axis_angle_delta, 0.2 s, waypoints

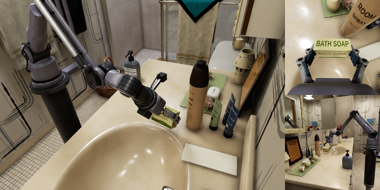R 532 30 81, 20 54 -82, 96 -27 6, 89. Camera 711 -435 545, -40 70 -60, 89 45 -7

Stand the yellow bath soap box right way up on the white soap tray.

position: 3.9 -3.0 0.3; rotation: 0.97 -0.21 -0.11 9.4; gripper: 8.7
